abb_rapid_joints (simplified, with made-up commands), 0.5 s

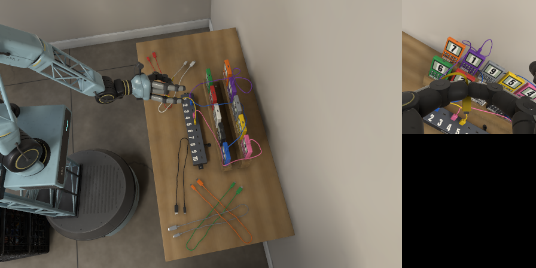R joints -50 17 -22 142 14 -48 68, 646 275 335, 90 27 -33, 39 -85 36, 0, tips 0 -13 158, 30 95 176, 0 7 160, -30 95 176. Torso joints 513. Base. Camera 737 -374 1420, 2 35 -94, 100 -6 0
MoveAbsJ [-50.4,17.4,-21.5,142.1,13.6,-48.0,68.5], v10, fine, tool0;
g_MoveTo 0.0;
Set_thumb [0.0,-12.9,157.8];
Set_index [30.3,95.0,176.1];
Set_middle [0.0,7.0,160.1];
Set_ring [-30.3,95.0,176.0];
Set_torso [513.2];
Set_base [0.0,0.0,0.0];

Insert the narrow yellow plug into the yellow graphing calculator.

MoveAbsJ [-41.0,30.4,-21.3,141.9,14.4,-81.2,93.4], v300, fine, tool0;
g_MoveTo 0.4;
Set_thumb [0.0,-7.9,154.8];
Set_index [30.3,95.3,175.5];
Set_middle [0.0,-1.7,155.1];
Set_base [-0.1,0.0,0.0];
